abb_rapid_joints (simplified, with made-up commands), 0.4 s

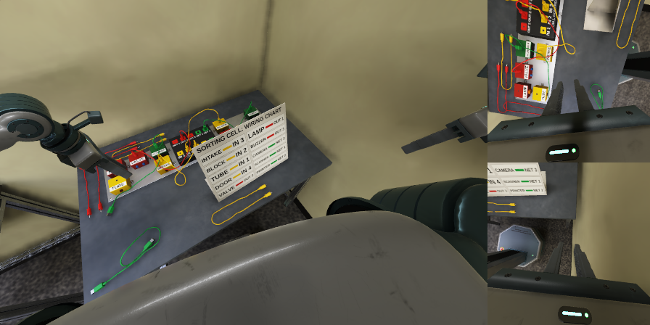R joints 106 127 -82 135 -83 97 4, 227 -582 1147, 25 2 -97, 8 -100 0, 28. L joints 89 60 -93 127 -93 80 6, 491 271 1049, 6 -11 -99, -87 -50 0, 28. Torso joints 815. Base. Head -19 58. Camera 117 -23 1525, 49 -17 -85, -33 -95 0
T_ROB_R: MoveAbsJ [105.8,126.7,-82.1,134.7,-83.3,96.7,3.8], v10, fine, tool0;
T_ROB_R: g_MoveTo 27.8;
T_ROB_L: MoveAbsJ [88.9,60.2,-92.9,126.8,-93.5,80.3,6.5], v10, fine, tool0;
T_ROB_L: g_MoveTo 28.3;
Set_torso [815.0];
Set_base [0.0,0.0,0.0];
Set_head [-19.0,58.4];

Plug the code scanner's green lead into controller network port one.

T_ROB_L: MoveAbsJ [86.5,62.0,-97.9,117.9,-96.0,85.2,10.8], v300, fine, tool0;
